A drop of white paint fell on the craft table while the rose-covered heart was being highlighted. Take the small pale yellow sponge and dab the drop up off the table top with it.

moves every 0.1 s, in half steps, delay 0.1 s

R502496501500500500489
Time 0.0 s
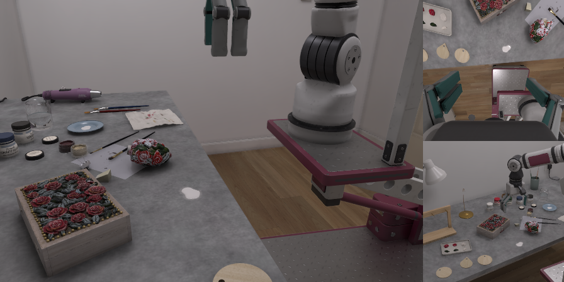C522 R503512374500600500481500598120e558427437

R489502507500502500500
R470512517500504500479
R449524528500506500500
R432534535500506500488
R420540539499508502500
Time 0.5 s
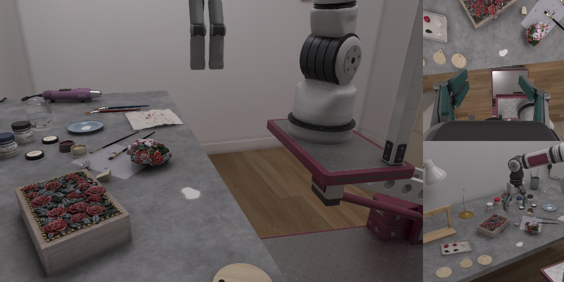C522 R492518379501600500485500599088e552428435

R419542541499508502488
R418544543499506502500
R422548540499506502488
R422552540499506502500
R424554540500506500488
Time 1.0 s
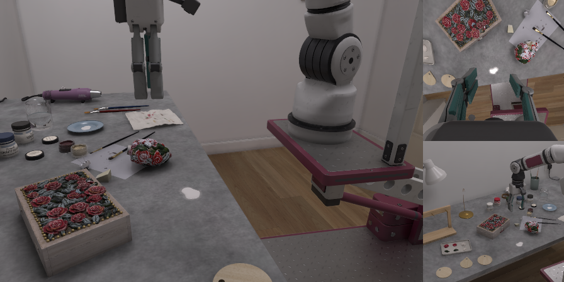C522 R469532390500600500491500600065e537433431

R426556539502506501500
R427562535501508503489
R435564532499506502500
R440568531499506502489
R453564523499506502500
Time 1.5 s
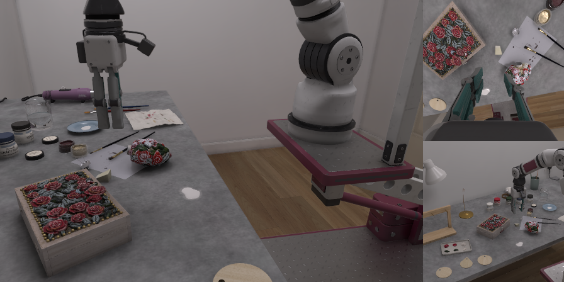C522 R450550399501600500497500600033e519443428

R469554516499508502500
R484532509
R494512504
hold
hold
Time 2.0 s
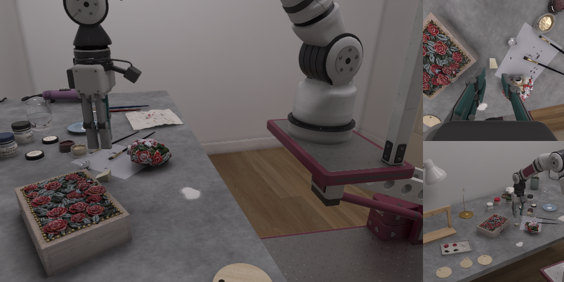C522 R445558402500600500501500600033e513448427

hold
hold
hold
R502492501
R504492501
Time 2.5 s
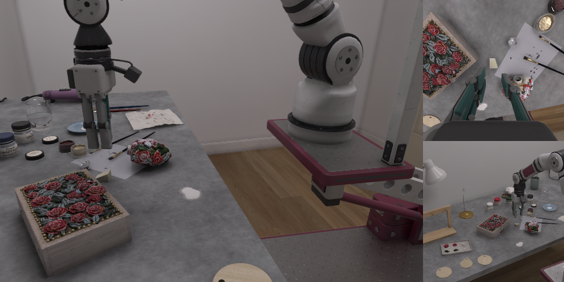C522 R445558402500600500501500600033e513447427

hold
R502496501
hold
R500500500
R496518501
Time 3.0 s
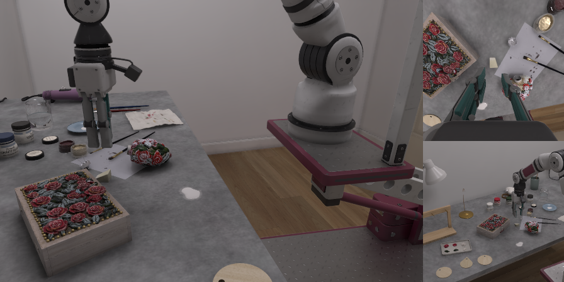C522 R445558401500600500501500600033e513447427

R490538503500498500500
R490552503500496500500
R492560504500496500500
R495556502499496502500
R497544501499496502500
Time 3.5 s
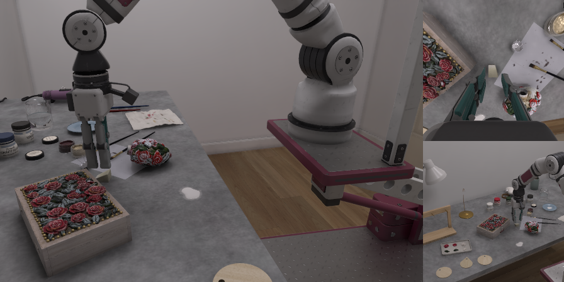C522 R443572402500600500498500600033e506455425

R500526500
R502516501
hold
hold
R501496503500500500482
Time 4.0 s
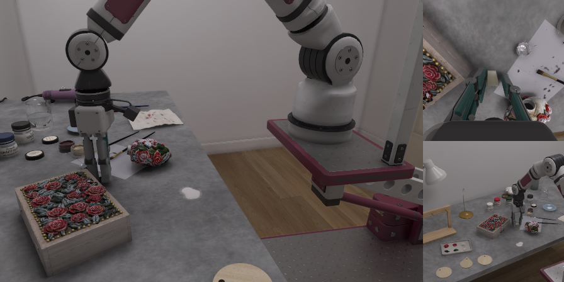C522 R443577402500600500497500600033e504457424

hold
hold
hold
R502494501
R502484501
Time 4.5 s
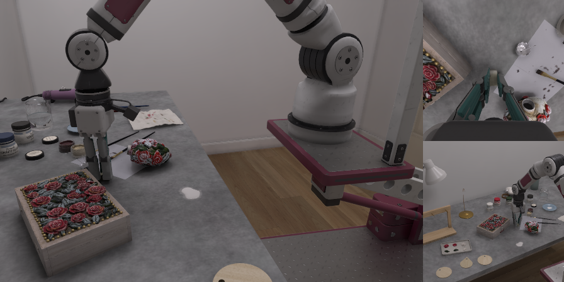C522 R443577402500600500497500600015e503457425

R502470501
R504458499
R509452499
R509466499
hold
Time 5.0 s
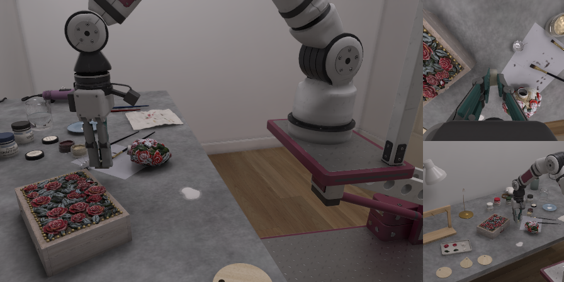C522 R444568402500600500497500600015e508452426

R502496501
hold
R504496499
R521490495
R542482490
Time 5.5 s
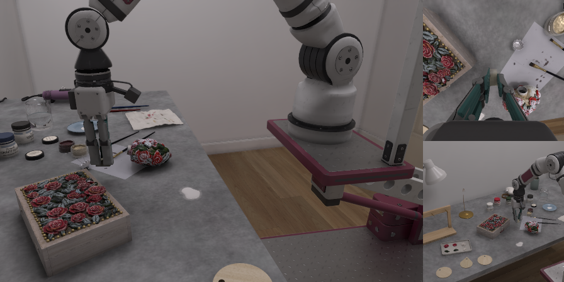C522 R446568401500600500497500600015e509451426

R565478485
R579482482
R589486479
R591492478
R593500479
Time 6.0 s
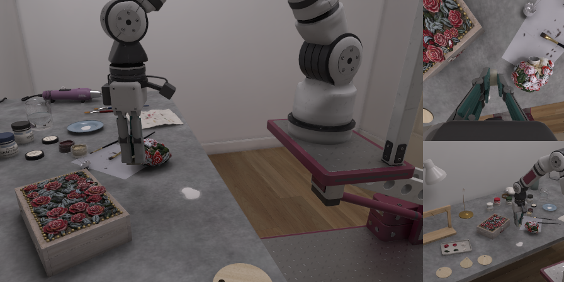C522 R464565397500600500497500600015e520444425

R590508480
R582522481
R572536484
R551542489
R527542495
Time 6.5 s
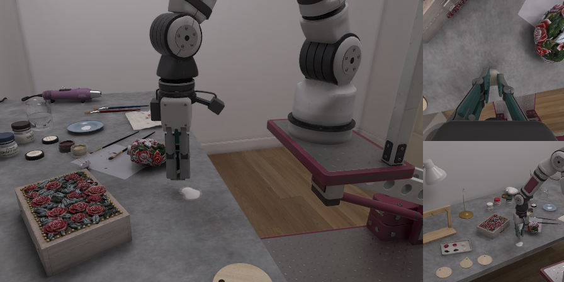C522 R487572391500600500497500600015e529440420

R511532500
R504518499
R502506501
hold
hold
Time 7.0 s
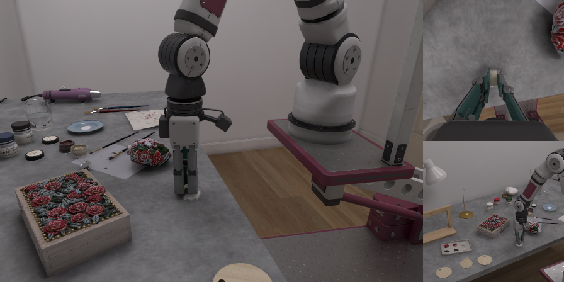C522 R488578391500600500497500600015e526442418

hold
hold
hold
R499498502
hold
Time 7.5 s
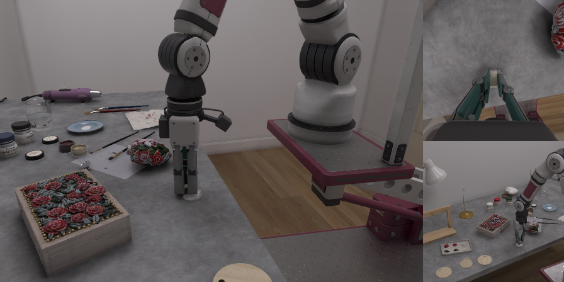C522 R488578391500600500497500600015e526442418

hold
hold
hold
hold
hold
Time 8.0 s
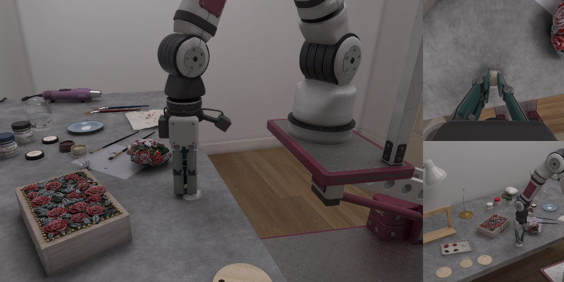C522 R488578391500600500497500600015e526442418

hold
hold
hold
hold
R503498499
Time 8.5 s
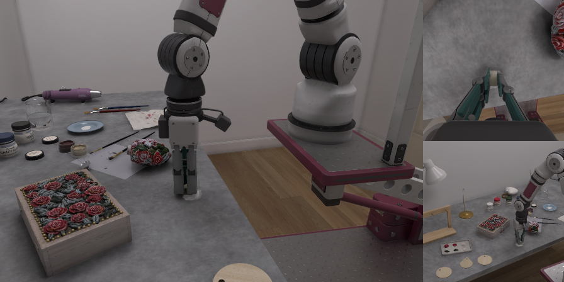C522 R488578391500600500497500600015e526442418

R503500497
R503500491
R504496489
R505486491
R507476494
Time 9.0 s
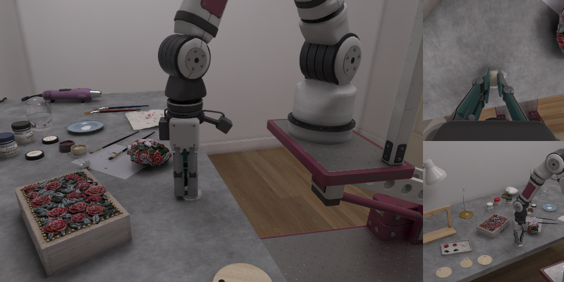C522 R488577389500600500497500600015e527442417

R513482488
R520496480
R516510485
R508514495
R504510501
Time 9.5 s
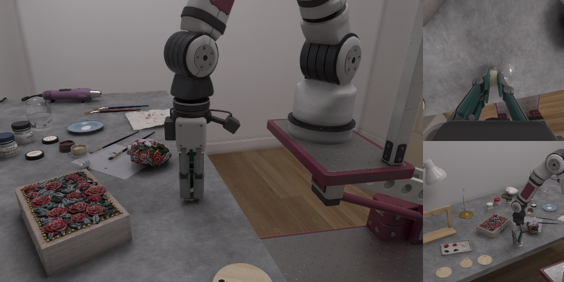C522 R491578385500600500497500600015e528443415

hold
R499498502
R499498504
R498498506
R497498508
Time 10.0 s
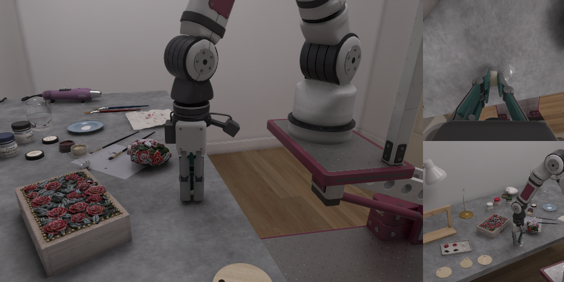C522 R491578386500600500497500600015e528443415

R497496509
R497494509
R500486506
R503478503
R512482502
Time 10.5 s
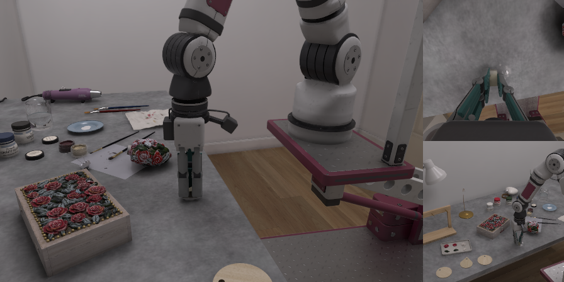C522 R491576387500600500497500600015e529441417

R520496503
R516508502
R508514503
R502510501
hold
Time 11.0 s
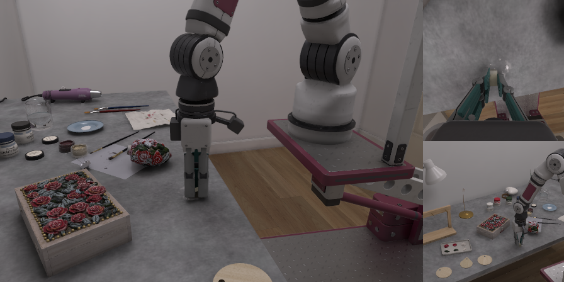C522 R493578388500600500497500600015e529442416

R501498503
R501498504
R502498507
R501498509
R500498511
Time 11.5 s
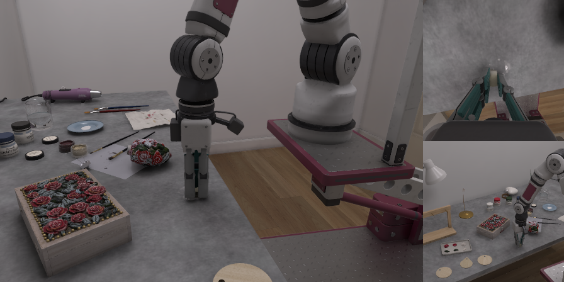C522 R493578389500600500497500600015e529442416

R502496511
R502486507
R500476506
R498482512
R498496518
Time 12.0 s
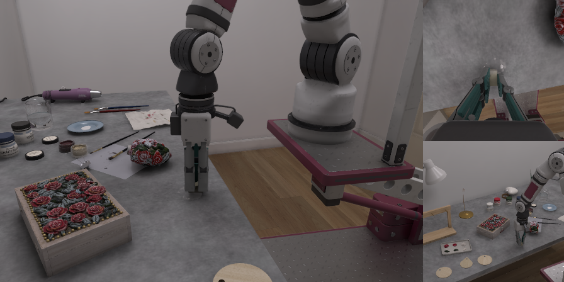C522 R493575391500600500497500600015e530440419

R497508514
R500514506
R501510503
hold
R501498498
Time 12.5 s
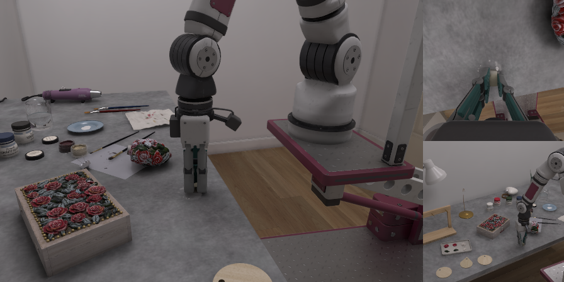C522 R493578393500600500497500600015e528441419

hold
R503498497
R504498495
R505498491
R503494492
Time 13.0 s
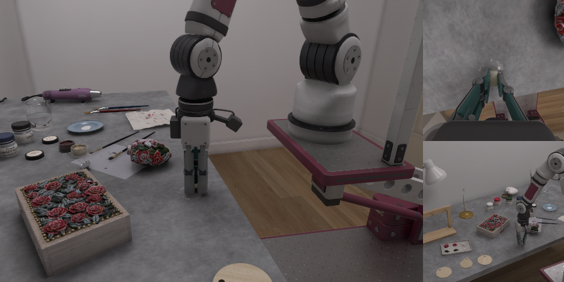C522 R493578391500600500497500600015e528441418

R501484496
R497478503
R485484518
R475496527
R482508521
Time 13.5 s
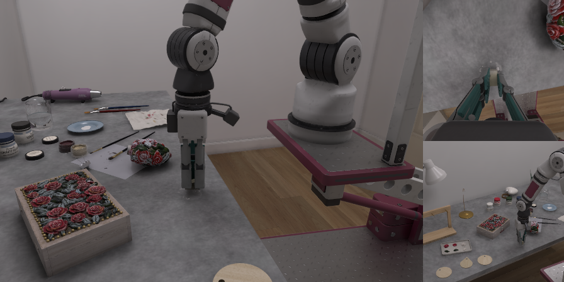C522 R490576394500600500497500600015e528440420

R495514509
R499510502
hold
R500498500
R501498498
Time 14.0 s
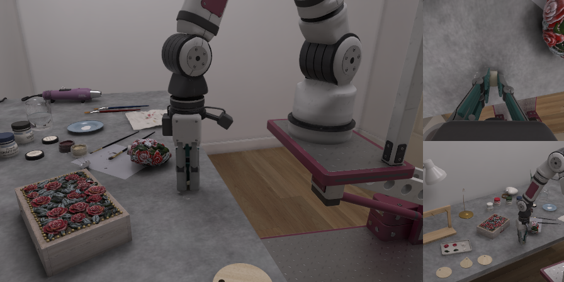C522 R489578395500600500497500600015e526442420

R499498497
R497498497
R496498494
R496494494
R497484497
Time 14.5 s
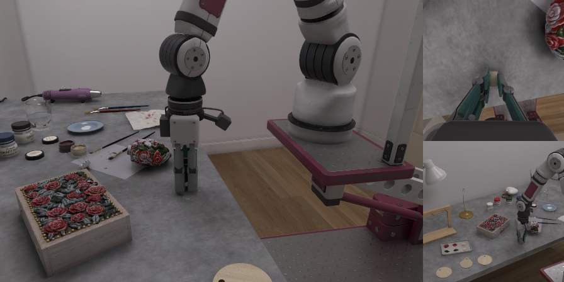C522 R488578393500600500497500600015e526442419

R498470499
R490460503
R476454506
R462460510
R460470511
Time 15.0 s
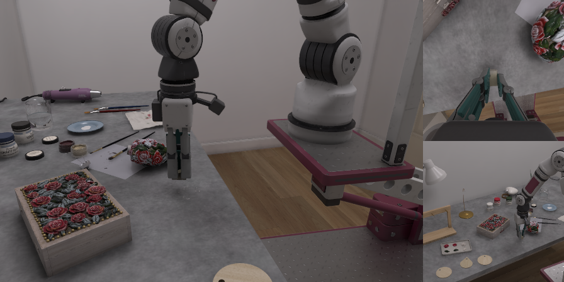C522 R484570394500600500497500600015e529439422

R474482507
hold
hold
hold
hold
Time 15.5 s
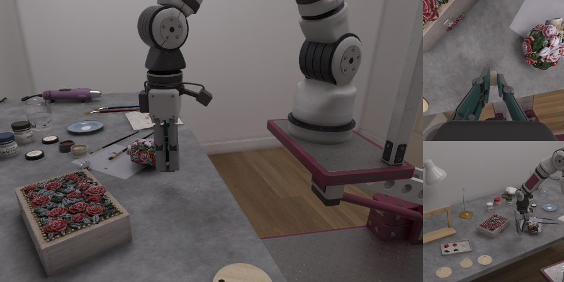C522 R479567395500600500497500600015e528439424

R523504500
R544514501
R544532501
R532546501
R517542500
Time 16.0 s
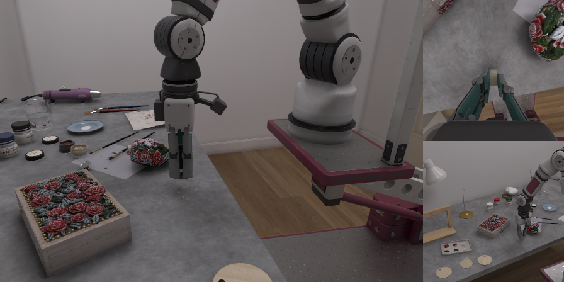C522 R487574395500600500497500600015e528440421

R506526500
hold
R501502503
hold
R502498501
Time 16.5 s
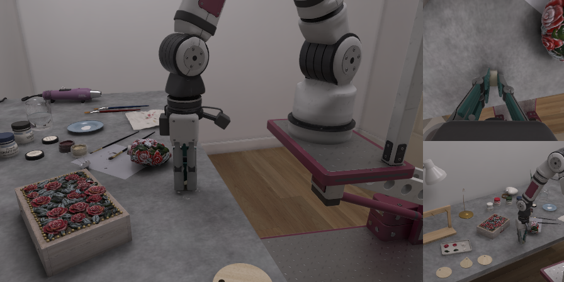C522 R488578395500600500497500600015e525442420

hold
R502496501
R504486501
R508478501
R524484498
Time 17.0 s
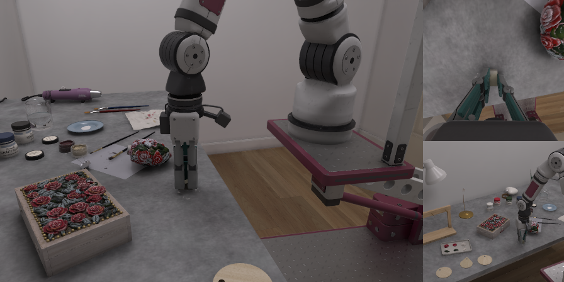C522 R488576395500600500497500600015e527441421

R538496495
R529506496
R511512500
R504510501
hold
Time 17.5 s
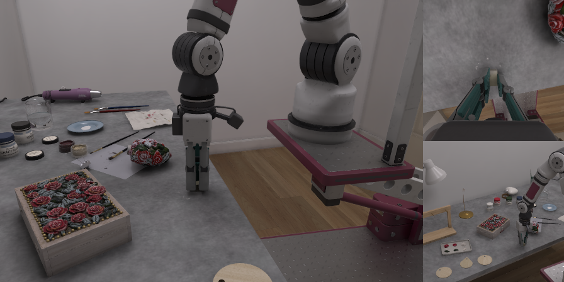C522 R494578394500600500497500600015e529440419

R501498498
R501498492
R502498488
R501496485
R498486489
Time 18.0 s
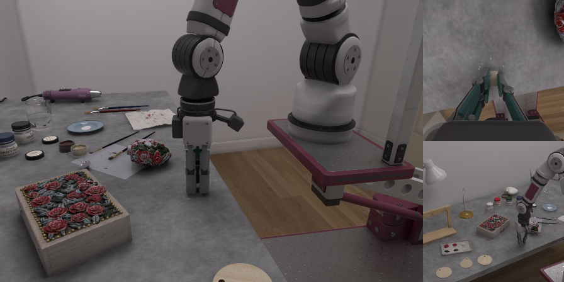C522 R494578392500600500497500600015e529441418

R495476490
R482482480
R469496467
R477510477
R490514492
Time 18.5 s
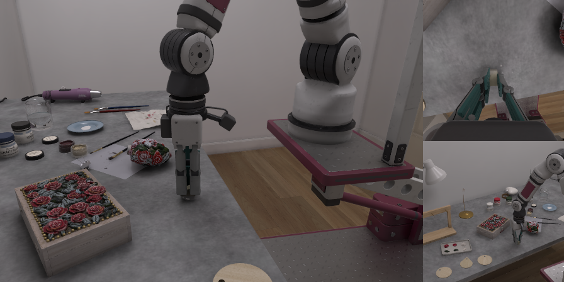C522 R489577385500600501497499600015e527443415

R500508500
R502502501
hold
hold
hold
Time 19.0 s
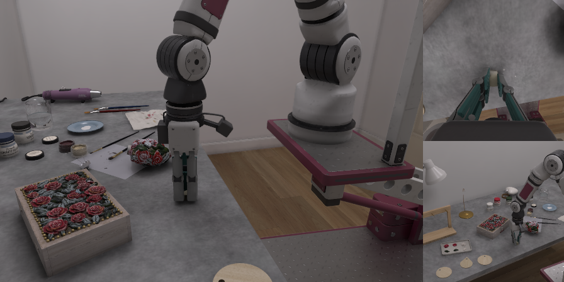C522 R488578385500600500497500600015e526444415

R501496503
R501486504
R497476509
R487482525
R478496537
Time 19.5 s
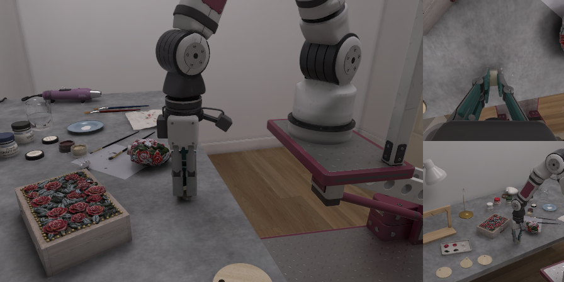C522 R488576387500600500497500600015e527442416

R485508529
R496514511
R499510502
hold
R502498501
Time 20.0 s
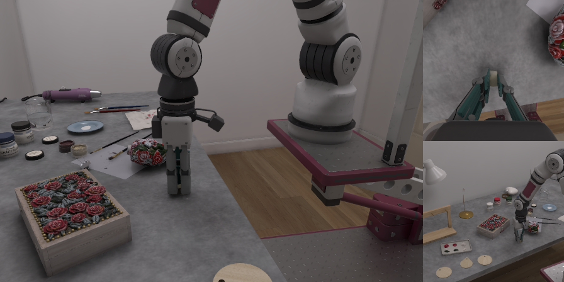C522 R485578391500600500497500600015e524443418

hold
hold
R502496501
R502484501
R499470502
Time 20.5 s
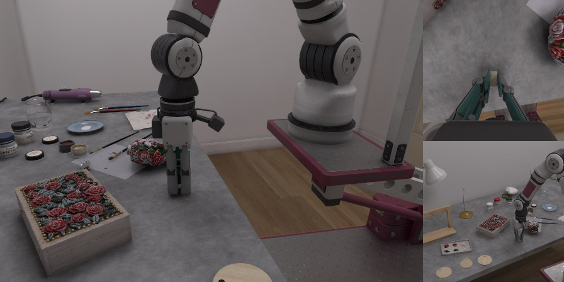C522 R485577391500600500497500600015e525443418

R488458504
R478454509
R466460511
R460470511
R471482509
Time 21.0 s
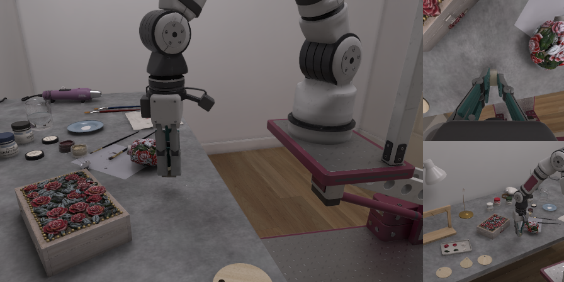C522 R478568393500600500497500600015e527440423

hold
hold
hold
R519498488
R537502475
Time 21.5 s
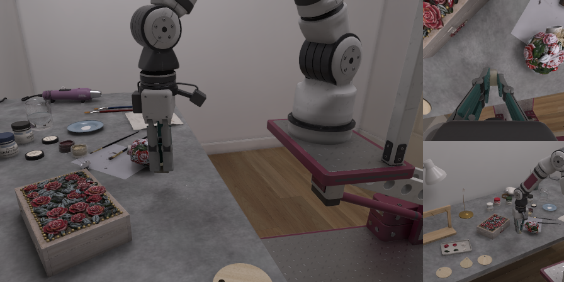C522 R478567392500600500497500600015e527440423

R551512465
R554524464
R543534471
R525538484
R511532493
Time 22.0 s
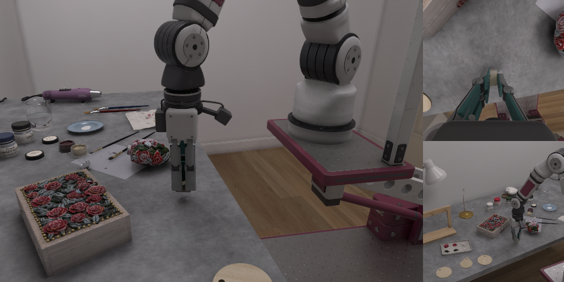C522 R488575385500600501497499600015e528442416

R504520499
R502508501
hold
R501498503
R501498504
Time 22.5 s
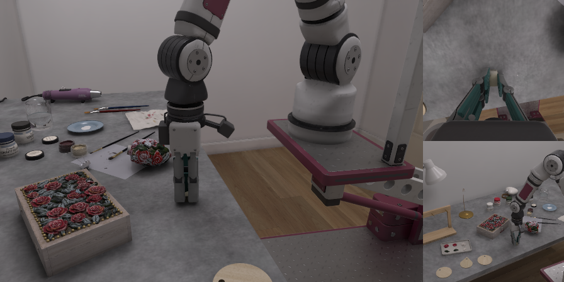C522 R489578384500600500497500600015e527444414

R502498507
R502496507
R501486509
R500476517
R495482547
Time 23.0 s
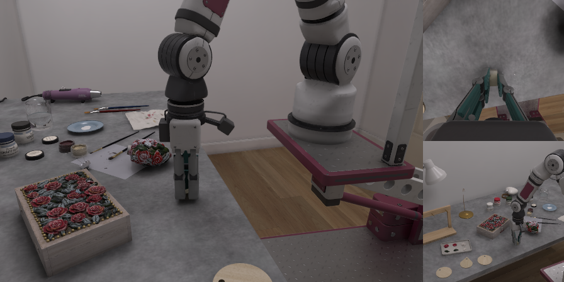C522 R489576387500600500497500600015e528442417

R492496574
R496508558
R500512523
R501510503
hold
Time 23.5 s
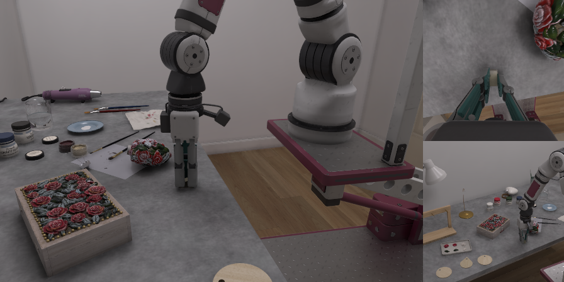C522 R488578397500600500497500600015e525441421

hold
R501498498
R501498496
R501496496
R501484498
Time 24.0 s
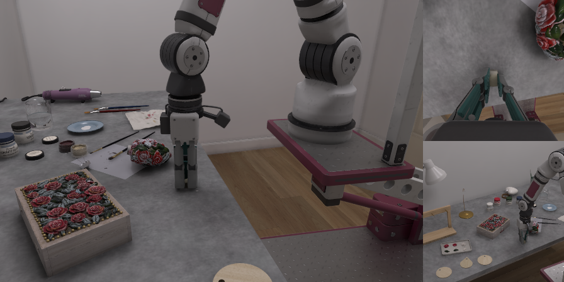C522 R488578396500600500497500600015e526442421

R500470500
R490458503
R477454504
R464460506
R457470506
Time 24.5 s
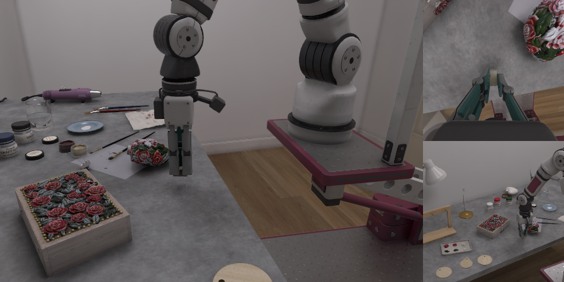C522 R483569397500600500497500600015e529438425

R471484504
hold
R501496503
hold
R502496501
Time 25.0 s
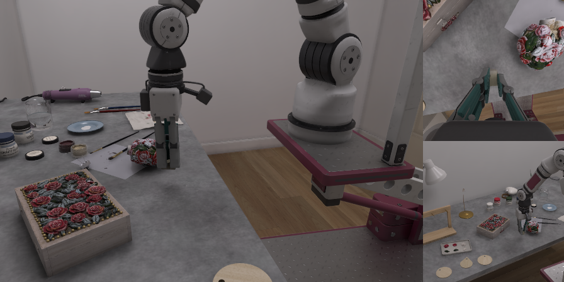C522 R479567398500600500497500600015e528439425

hold
hold
R503496499
hold
hold
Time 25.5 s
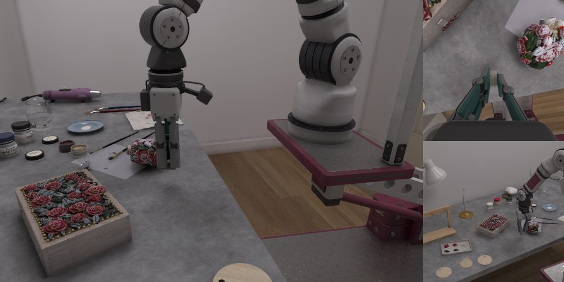C522 R479567397500600500497500600015e528439425

hold
R477492504
R450486507
R429484513
R419486513
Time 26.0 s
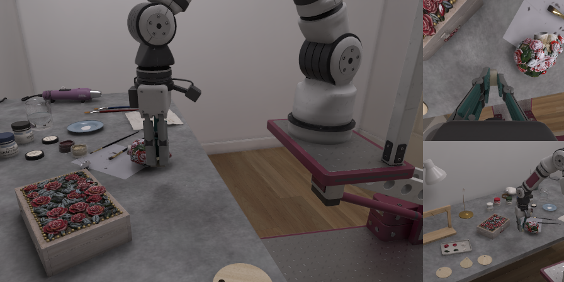C522 R470565398500600500497500600015e524441426

R408494513
R408504513
R416520514
R430534511
R455542507
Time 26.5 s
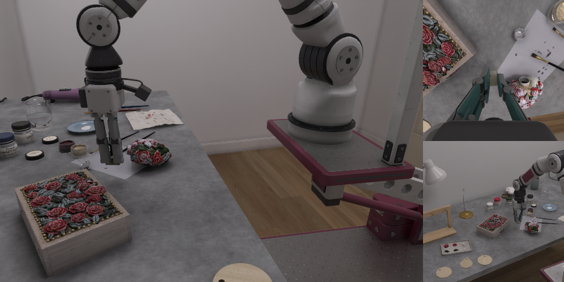C522 R446569401501600500497500600015e509452425

R477542504
R493530502
R500518500
R502508501
hold
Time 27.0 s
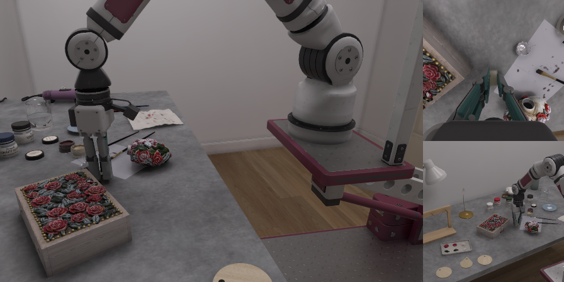C522 R443577402500600500497500600015e503457424

hold
R502496501500500500517
hold
hold
hold
